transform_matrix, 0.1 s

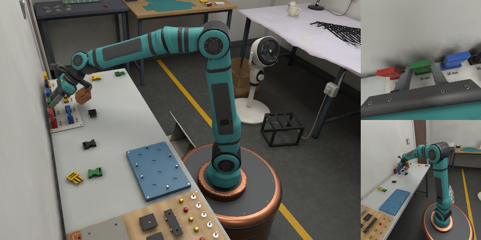R 576 -605 918, 66 -29 -69, -41 -91 -1, 46. Base. Camera 1007 482 1632, -61 -51 -60, -66 75 4
matrix: 0.631 -0.409 0.660 0.576 -0.287 -0.912 -0.291 -0.605 0.721 -0.006 -0.693 0.918; gripper: 0.046
base: 0.000 0.000 0.000

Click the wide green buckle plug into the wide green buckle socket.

matrix: 0.631 -0.409 0.659 0.576 -0.288 -0.912 -0.291 -0.605 0.720 -0.006 -0.694 0.916; gripper: 0.058
